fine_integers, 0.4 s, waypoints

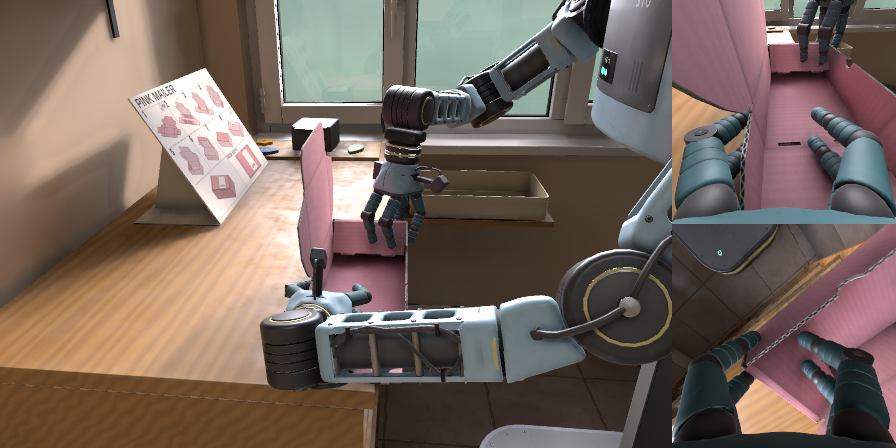R 412 -82 788, 10 12 -99, 60 79 16, 37, tips 19 -32 130, 19 22 129, -19 28 130, -19 -31 131. L 494 101 770, -4 -94 -34, -100 5 -2, 55, tips 18 36 131, 19 -35 131, -19 -36 131, -19 36 131. Base. Camera 397 731 1181, 13 -90 -41, -99 -13 -3
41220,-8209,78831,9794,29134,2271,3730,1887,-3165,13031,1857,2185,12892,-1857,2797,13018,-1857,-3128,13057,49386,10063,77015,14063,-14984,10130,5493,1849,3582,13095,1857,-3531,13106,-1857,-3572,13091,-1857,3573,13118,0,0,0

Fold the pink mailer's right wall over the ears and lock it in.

41292,-8537,77762,9944,29594,306,0,1815,-972,12588,1857,433,12404,-1857,248,12256,-1857,-100,12185,49516,9807,75889,13981,-15229,10419,4045,1849,3596,13096,1857,-2801,13009,-1857,-3603,13116,-1857,1818,13005,-14,9,1
